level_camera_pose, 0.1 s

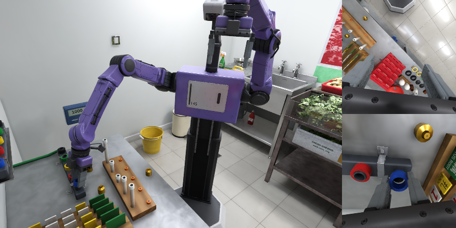R -353 629 619, -15 97 -20, 81 0 -59, 34. L 177 122 623, 0 100 0, 96 0 -28, 94. Base. Camera 704, 2 44 90, 100 -4 0
R412657405485597480581500441034 L544531406500600500596500472094 B500500500

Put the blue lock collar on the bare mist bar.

R411658404487598483581500441031
